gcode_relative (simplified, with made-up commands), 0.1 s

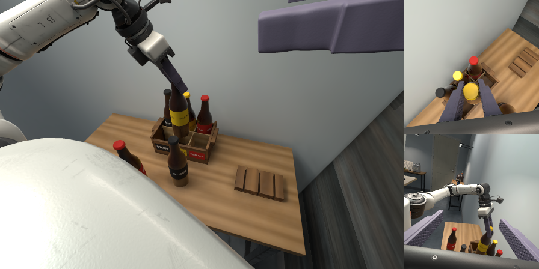R 331 108 1333, -19 96 -22, 97 22 9, 128. L 430 384 1105, 45 -11 -89, -24 -97 0, 30. Base. Camera 132 51 1360, 53 44 -73, 63 -77 0

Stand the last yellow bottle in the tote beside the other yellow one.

T2 G91 G1 X0.0 Y0.0 Z0.0 A0.0 B0.0 C0.0 S0.0
